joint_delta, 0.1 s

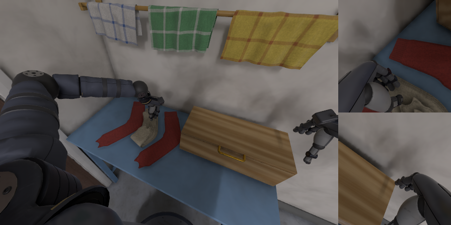R joints 69 64 -55 125 -119 87 -126, 500 -260 233, 0 0 -100, 100 0 0, 96, tips 15 -12 123, 21 106 124, 4 106 125, -13 107 122, -28 104 102. L joints 94 61 -114 99 74 -52 40, 533 324 55, -27 2 -96, -96 8 27, 15, tips 15 -32 125, 21 -62 125, 4 -62 125, -12 -62 122, -28 -64 109. Torso joints 636. Base. Head 25 45. Camera 124 34 589, 64 30 -71, 42 -91 0

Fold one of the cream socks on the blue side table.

L501502503500498503500499t500500500i500501500r500500500l500500500 B500500500
